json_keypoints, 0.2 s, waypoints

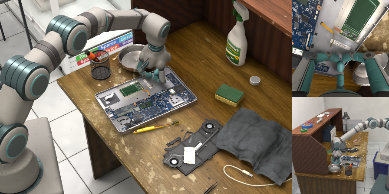R 594 422 8, -2 12 -99, -18 98 12, 10, tips 0 -14 160, 13 8 161, -13 7 161. Camera 194 -957 1361, 18 68 -71, 96 -28 -3
{"arm": {"points": [596.1, 407.6, 126.9, 596.2, 407.5, 5.9, 590.8, 436.5, 9.6], "thumb": [0.0, -14.2, 159.7], "index": [13.0, 7.7, 161.2], "middle": [-12.6, 7.3, 161.0]}}

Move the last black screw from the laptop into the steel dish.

{"arm": {"points": [596.0, 407.6, 124.5, 595.8, 408.5, 3.7, 590.8, 435.6, 7.1], "thumb": [0.0, -13.1, 161.3], "index": [10.5, 6.3, 161.2], "middle": [-10.2, 5.8, 161.1]}}
